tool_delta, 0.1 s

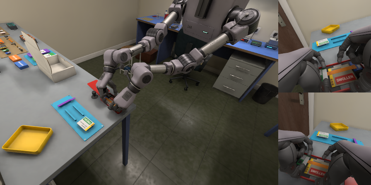R -119 499 500, 33 91 -27, -71 5 -70, 35, tips 15 12 124, 24 81 126, 5 43 74, -11 40 66, -27 38 60. L -80 514 454, -30 93 21, 53 -2 85, 16, tips 16 -24 108, 23 -68 110, 5 -44 74, -11 -40 66, -27 -38 60. Base. Camera 521, 5 67 74, 100 -8 0

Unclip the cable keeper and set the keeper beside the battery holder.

R500500500500500500494t500504500i500495500m500500500r500501500l500500500 L499501502499500500494t500495500i500505500m500500500r500499500l500500500 B500500500
